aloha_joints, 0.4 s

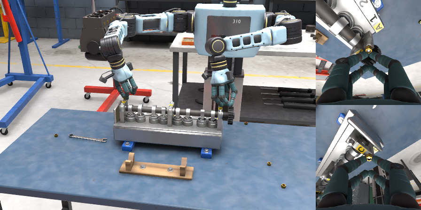R joints 94 59 -98 69 108 -96 146, 500 -380 990, -21 21 -96, -71 -71 0, 8, tips 18 -10 131, 19 14 131, -19 6 128, -19 -7 128. L joints 96 4 -99 75 -97 93 -147, 522 11 988, 18 25 -95, -79 61 0, 0, tips 18 9 129, 19 -7 130, -19 -6 129, -19 6 129. Torso joints 721. Base. Camera 1728 -16 1516, -89 -18 -41, -19 98 -1
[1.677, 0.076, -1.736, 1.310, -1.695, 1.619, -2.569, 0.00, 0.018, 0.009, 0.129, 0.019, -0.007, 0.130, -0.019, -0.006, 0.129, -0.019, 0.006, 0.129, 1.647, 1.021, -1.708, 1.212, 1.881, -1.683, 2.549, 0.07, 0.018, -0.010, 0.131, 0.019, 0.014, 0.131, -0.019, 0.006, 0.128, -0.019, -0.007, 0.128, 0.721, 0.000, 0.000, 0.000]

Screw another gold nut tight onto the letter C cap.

[1.679, 0.090, -1.731, 1.353, -1.699, 1.591, -2.637, 0.00, 0.018, 0.008, 0.130, 0.019, -0.007, 0.129, -0.019, -0.007, 0.130, -0.019, 0.007, 0.130, 1.644, 1.042, -1.700, 1.228, 1.891, -1.665, 2.639, 0.00, 0.018, -0.006, 0.128, 0.018, -0.001, 0.125, -0.019, 0.002, 0.126, -0.019, -0.002, 0.126, 0.721, 0.000, 0.000, 0.000]
